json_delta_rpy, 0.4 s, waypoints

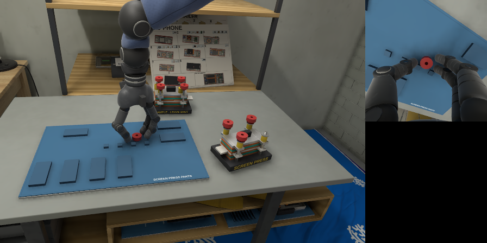R 802 -35 35, 0 0 -100, 0 -100 0, 40, tips 0 -32 177, 15 30 178, -15 30 178. Base. Camera 170 296 522, 66 -54 -52, -60 -80 7

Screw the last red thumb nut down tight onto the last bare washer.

{"arm": {"position": {"x": 0.0, "y": 0.0, "z": -4.0}, "rotation": {"roll": 0.0, "pitch": 0.0, "yaw": -0.1}, "grip": 0.21, "thumb": {"thumb_x": 0.0, "thumb_y": 6.0, "thumb_z": 0.0}, "index": {"index_x": 0.0, "index_y": -5.0, "index_z": 0.0}, "middle": {"middle_x": 0.0, "middle_y": -5.0, "middle_z": 0.0}}, "base": {"forward": 0.4, "left": 0.2, "turn_left": 0.0}}
